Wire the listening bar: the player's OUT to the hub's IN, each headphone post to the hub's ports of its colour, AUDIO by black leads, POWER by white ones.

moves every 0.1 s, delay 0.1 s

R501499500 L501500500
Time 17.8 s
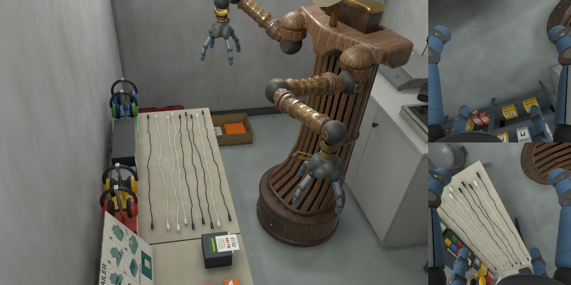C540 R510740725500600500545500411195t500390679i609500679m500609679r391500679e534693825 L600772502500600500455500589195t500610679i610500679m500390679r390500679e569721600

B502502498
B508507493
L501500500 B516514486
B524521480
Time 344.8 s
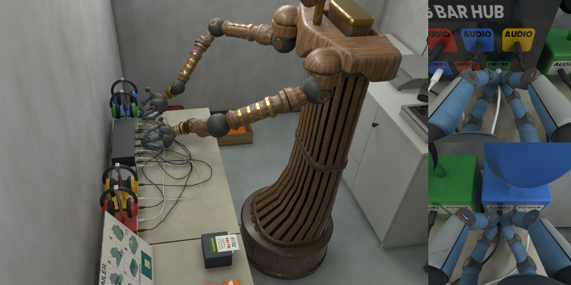C540 R395837718422562489533555576013t500484677i514501676m500516678r483499678e507727782 L406838655406531486468433567005t500510677i509499676m502486678r489501678e506757585

R501499499r496501501 L490497496
Rm500501500r499500500 L489497495
R501499499
Rm500499500
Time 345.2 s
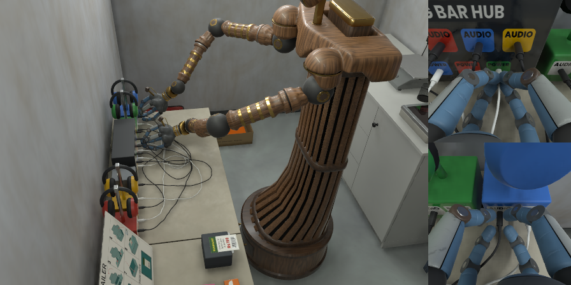C540 R395837718422562489533555576027t500478678i522500679m500524679r476500679e508727783 L405838655406531487468433567005t500510677i509499676m502485678r489501678e506757585

Rr501500500
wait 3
R500500499
R500501499
hold
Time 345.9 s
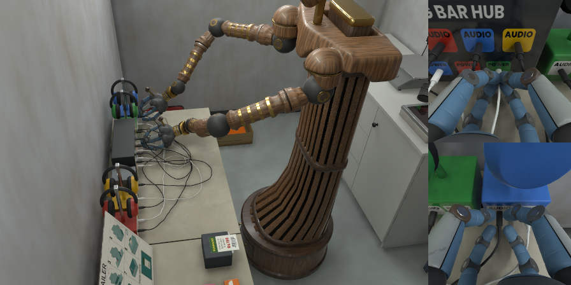C540 R395837718422562489533555576026t500477678i522500679m500523679r477500679e508727783 L405838655406531487468433567005t500510677i510499676m502485678r489501678e506757585

hold
hold
R501495499 L493497496t500494497i491501495m498512494r511499494
R502490499 L496497497t500501499i499501498m498505497r503499497
R503483500 L497497497t500508501i508501501m498497500r494499500
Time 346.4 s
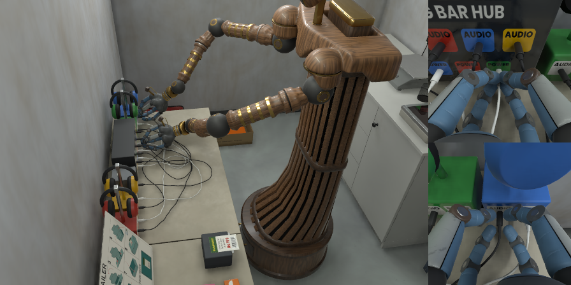C540 R395836718422562489533555576026t500477678i522500679m500523679r477500679e508727783 L406838655406531487468433567005t500510677i510499676m502485678r488501678e506757585

R506479500 Lt500510501i511501502m498494501r491499501
R511479501 L498497498t500510502i512501503m498493502r490499502
R515480501500501501500 L500497499t500508502i511501503m498494502r492499502
R517481502 L503495499t500506502i509501503m498496501r497500501
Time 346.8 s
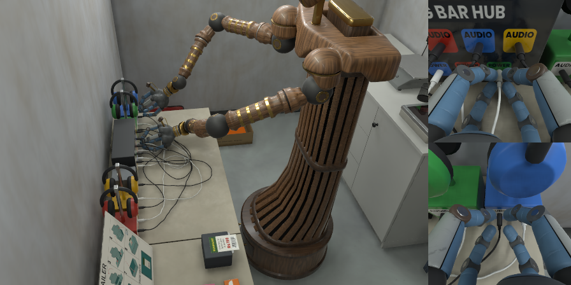C540 R398828719422562489533555576026t500477678i522500679m500523679r477500679e509719785 L405838655406530486469433567021t500520678i518499678m500480679r479500679e506757585

R517482502500501502500 L506492500500500499500r501500500
R517483502 L509490501500500497500m499498500r501500500
R518484502500501501500 L513489501501499497500t500502500r501500500
R518483502500502501500 L516488501501499497500
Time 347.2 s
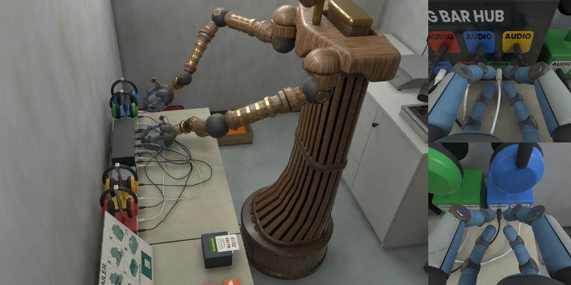C540 R405820720420560490533556576026t500477678i523500679m500523679r477500679e513714790 L408836655406532486467433567027t500523679i522499679m499477679r478500679e506756583

R519484501 L516486501501500496500t500501500m501500500
R518484501500501502500 L516483500501500495500t500498500i504501502m501501500
R518484500499501502500e510499509 L517480500501500494500t500497500i498500500m501502500e495484491
R518485498499501501500e509497508 L521471502501499496500i496500499
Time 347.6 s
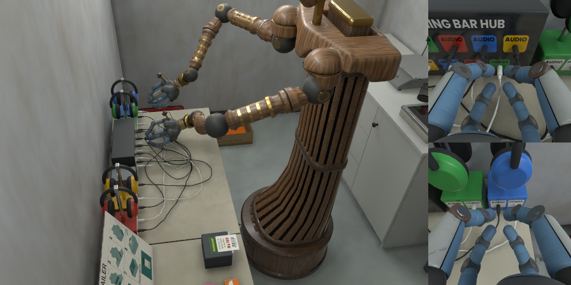C540 R413814721419558492533557575026t500477678i523500679m500523679r477500679e518710794 L415830656409539487463435566027t500524679i526500680m500477679r478500679e505752578

R519485497500501501500 L525463502500498498500
R519485495500502502500 L528463492500498498500
R519486493 L529467480500498498500
R518487489500501501500 L528473468500497499500
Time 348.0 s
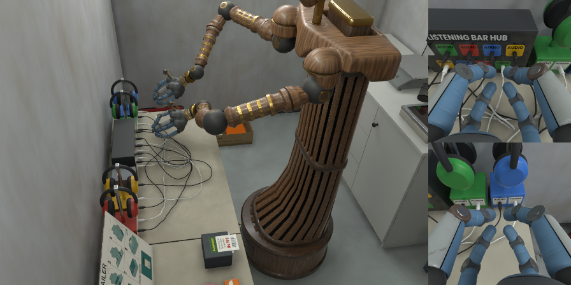C540 R421808720418557493534559574026t500477678i523500679m500523679r477500679e522708797 L426815654411542486459436565024t500522679i522500679m500478679r479500679e503742572

R517488486501501501500 L526478462500497499500
R516490484500501501500 L524482459500497499500
R515491484500501502500 L523484458500498499500
R515492483500502502500 L523487457500498499500
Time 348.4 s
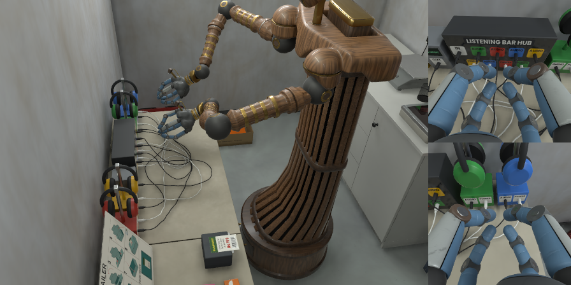C540 R427803714417555494534559573026t500477678i523500679m500523679r477500679e522706797 L436806638412544483456436563024t500522679i522500679m500478679r479500679e505736556

R515493481 L521488455500497499500
R514493481500501501500 L520489454500497499500
R513493480500501501500 L520490454500497499500
R512494479500501502500 L519491453500498498500
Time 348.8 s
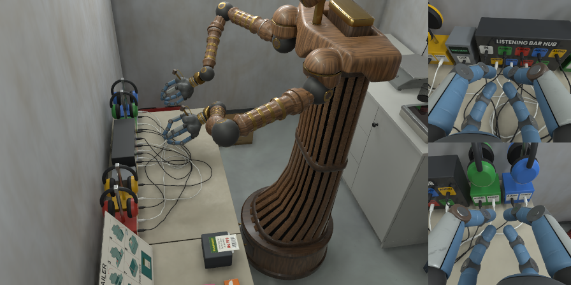C540 R433800706416554496535560572026t500477678i523500679m500523679r477500679e519708795 L445801618413546481453437562024t500522679i522500679m500478679r479500679e512730538

R511495479500502502500 L518493453501498498500
R511495479 L517493452501497499500
R512495479500501501500 L516494452500497499500
R512495479500501502500e486514486 L516495452
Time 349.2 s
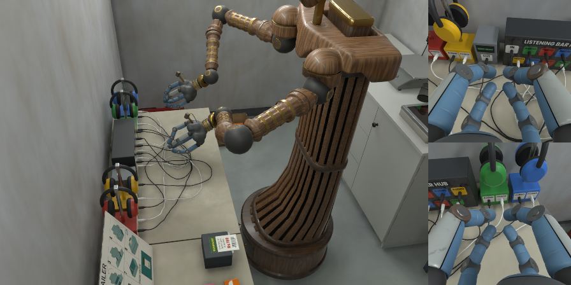C540 R438798697415552497535561572026t500477678i523500679m500523679r477500679e513711790 L452798598415548478450437560024t500522679i522500679m500478679r479500679e523723520

R511496479 L516496453500498498500
R511496478500501501500 L515496452
R510496480500502501500 L513496455500498499500
R506498488 L509498472
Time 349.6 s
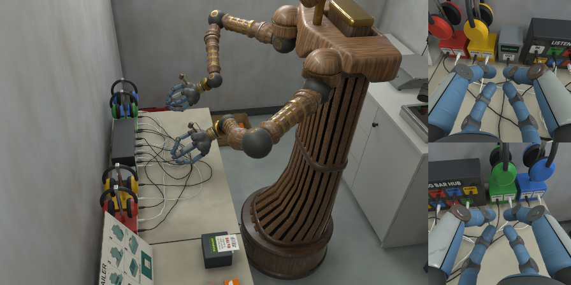C540 R442796688414551499535561571026t500477678i523500679m500523679r477500679e508716784 L458796577416550476447438558024t500522679i522500679m500478679r479500679e538715505

hold
hold
R501500502 L500499503
hold
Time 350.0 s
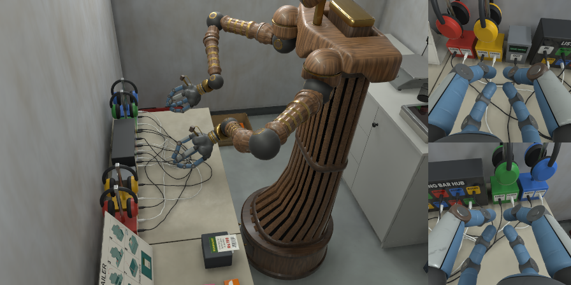C540 R443796686414550500535561571026t500477678i523500679m500523679r477500679e505717781 L459796572417550476446439558024t500522679i522500679m500478679r479500679e544712500

hold
hold
R502498500
hold
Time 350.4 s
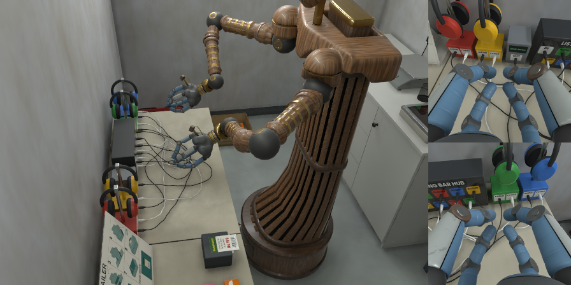C540 R443796686414550499535561571026t500477678i523500679m500523679r477500679e505717781 L459796572417550476446439558024t500522679i522500679m500478679r479500679e544712501

hold
hold
hold
hold
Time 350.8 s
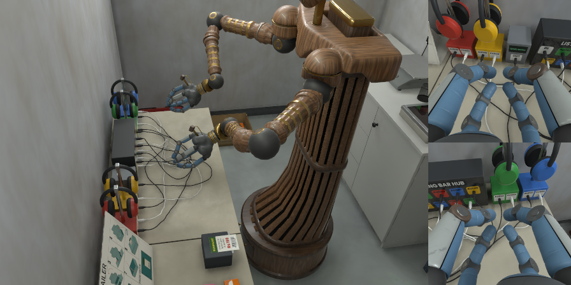C540 R443796686414550499535561571026t500477678i523500679m500523679r477500679e505717781 L459796572417550476446439558024t500522679i522500679m500478679r479500679e544712501

hold
hold
hold
hold
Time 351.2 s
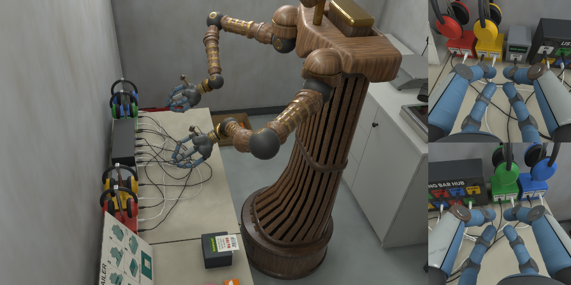C540 R443796686414550499535561571026t500477678i523500679m500523679r477500679e505717781 L459796572417550476446439558024t500522679i522500679m500478679r479500679e544712501

done
